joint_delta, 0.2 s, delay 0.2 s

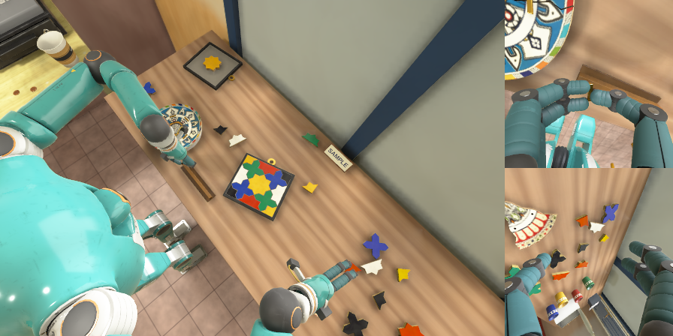R joints 104 117 -88 124 63 -63 42, 477 -517 996, 54 -36 -76, 83 10 55, 96, tips 0 -59 145, 12 58 146, -12 51 146. L joints 94 47 -66 121 -94 94 25, 377 57 881, 0 -1 -100, 35 -94 1, 0, tips 0 10 129, 12 -7 130, -12 -7 130. Torso joints 425. Base. Camera 389 -332 1636, 19 26 -94, 76 -65 -3

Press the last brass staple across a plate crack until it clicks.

R502501502500502498499499t500500500i500500500m500500500 L445678528571520468540499t500497499i500501500m500501499 T499
